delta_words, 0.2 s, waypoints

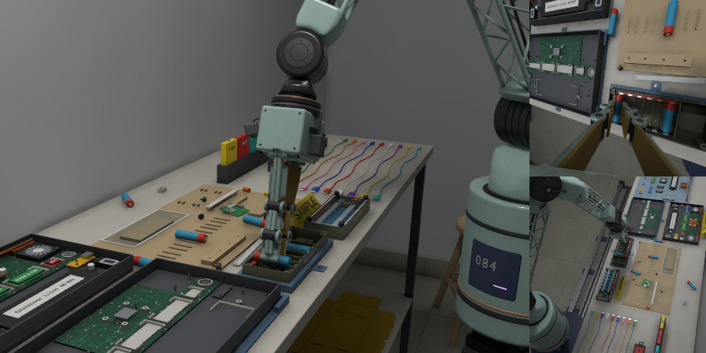R 25 422 1010, -13 94 -32, 38 34 86, 17. Base. Camera 1299, 1 28 96, 100 -2 0

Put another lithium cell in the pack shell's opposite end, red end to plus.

R down 6 tipaway 0 close 8 B500500500
